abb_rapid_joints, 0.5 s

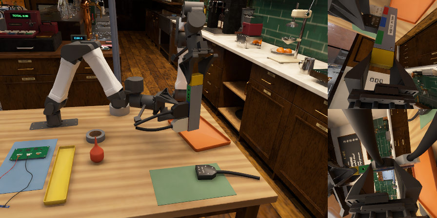R joints 63 26 124 -62 97 -91, 370 158 169, 56 83 3, 3 2 -100, 54. L joints 16 -4 75 79 101 22, 355 231 275, 53 4 -84, -15 99 -4, 51. Camera 1143 -135 565, -86 28 -43, 29 96 4
T_ROB_R: MoveAbsJ [62.5,26.4,123.6,-62.0,96.7,-91.3], vmax, fine, tool0;
T_ROB_R: g_MoveTo 54.4;
T_ROB_L: MoveAbsJ [16.1,-4.1,74.7,78.6,100.9,22.2], vmax, fine, tool0;
T_ROB_L: g_MoveTo 50.9;

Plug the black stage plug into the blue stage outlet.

T_ROB_R: MoveAbsJ [62.5,26.6,122.8,-61.3,96.9,-91.2], vmax, fine, tool0;
T_ROB_R: g_MoveTo 44.4;
T_ROB_L: MoveAbsJ [16.3,-4.3,74.9,78.0,101.5,22.6], vmax, fine, tool0;
T_ROB_L: g_MoveTo 39.6;
